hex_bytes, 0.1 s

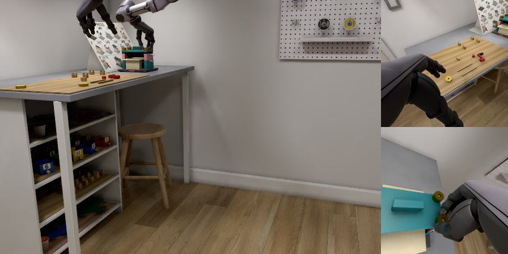R -243 65 2045, 0 100 0, 81 0 59, 17, tips 17 30 124, 22 61 125, 5 63 125, -12 43 56, -28 40 51. L -305 -12 1318, 26 90 34, 84 -3 -54, 96, tips 15 10 124, 26 -104 125, 5 -104 126, -11 -40 66, -27 -38 59. Base. Camera 998, 0 24 97, 100 1 0

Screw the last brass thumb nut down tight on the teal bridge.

7FB7FF8008037ED81FFA1800800800800800800800800800800800800800800800800800800800800800000800800800800800800800800800800800800800800800800800800
